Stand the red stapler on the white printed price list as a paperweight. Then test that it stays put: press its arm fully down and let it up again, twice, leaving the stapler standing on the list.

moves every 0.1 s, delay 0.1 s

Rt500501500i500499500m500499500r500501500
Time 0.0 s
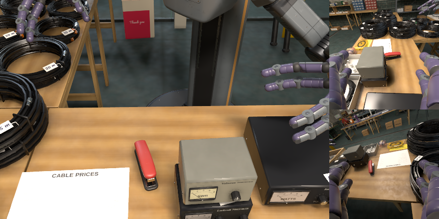C544 R426608448527541413405528484151t522413676i522587676m478587676r478413676e415635596 L567614373407537491494509599151t522588676i522412676m478412676r478588676e638644472

R503501498t500509500i500491500m500491500r500509500
R507504494502499501500t500512500i500488500m500488500r500512500
R515508486504499503500t500511500i500489500m500489500r500511500
R525513478506498505500t500507499i500490499m500490499r500510499
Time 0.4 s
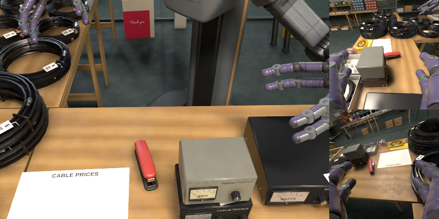C544 R428609446527544414405527484135t522423676i522577676m478577676r478423676e415635595 L567614373407537491494509599151t522588676i522412676m478412676r478588676e638644472

R532516472507497506500t500505500i500489500m500489500r500511500
R536518469508497506500t500505500i500489500m500489500r500511500
R537519467508497507500t500506500i500488500m500488500r500512500
R538519467508497507500t500508500i500489500m500489500r500511500e500499450
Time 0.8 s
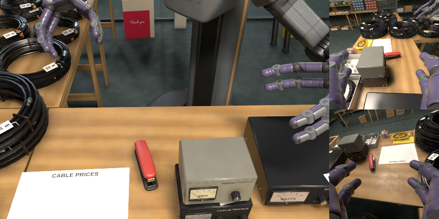C544 R443617434527555421404521482114t522430676i522564676m478564676r478436676e412634580 L567614373407537491494509599151t522588676i522412676m478412676r478588676e638644472

R538519468509497507500t500508500i500490500m500490500r500510500e503498448
R538519467509497507500t500509500i500495500m500495500r500505500
R537520467508497507500t500509500i500497500m500497500r500503500
R537521467508497507500t500498500
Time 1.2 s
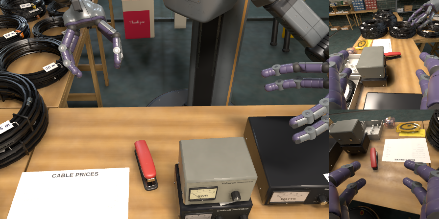C544 R459626419524567430403512479093t522441676i522554676m478554676r478446676e413633557 L567614373407537491494509599151t522588676i522412676m478412676r478588676e638644472

R536522468508498506500t500506500i500485499m500485499r500515499
R535524468508498506500t500502500i500499500m500499500r500501500
R533527468508497506500t500505500e522495457
R531530468507497506500t500502500e525496460
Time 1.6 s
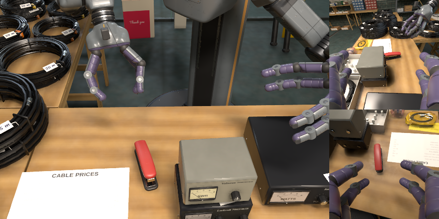C544 R475637405519578440403506477082t522446676i522547676m478547676r478453676e419628535 L567614373407537491494509599151t522588676i522412676m478412676r478588676e638644472

R526532471506498505500e524498467
R520534475505498504500
R513529482503499503500
R506520489501499502500
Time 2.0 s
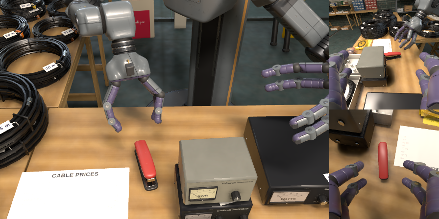C544 R486652394515584449404501473085t522447676i522552676m478552676r478448676e430627520 L567614372407537491494509599151t522588676i522412676m478412676r478588676e638644472

R501510496
R500504499
hold
hold
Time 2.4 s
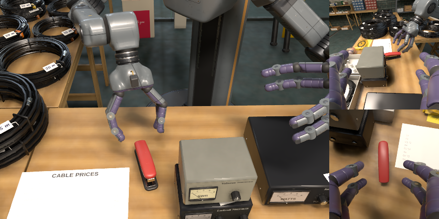C544 R487656392514585449404500473085t522447676i522552676m478552676r478448676e432627518 L567614373407537491494509599151t522588676i522412676m478412676r478588676e638644472

R500500500t500501500i500499500m500499500r500501500
R500504498t500509500i500491500m500491500r500509500
R502511495t500512500i500488500m500488500r500512500
R504521489t500512500i500488500m500488500r500512500
R505528485t500512500i500488500m500488500r500512500
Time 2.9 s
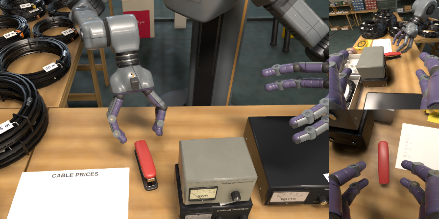C544 R487658391515585449404500473071t522455676i522545676m478545676r478455676e433628517 L567614373407537491494509599151t522588676i522412676m478412676r478588676e638644472

R505529484t500512500i500488500m500488500r500512500
R505526485t500512500i500488500m500488500r500512500
R503519489t500513500i500487500m500487500r500513500
R502511494t500513500i500487500m500487500r500513500
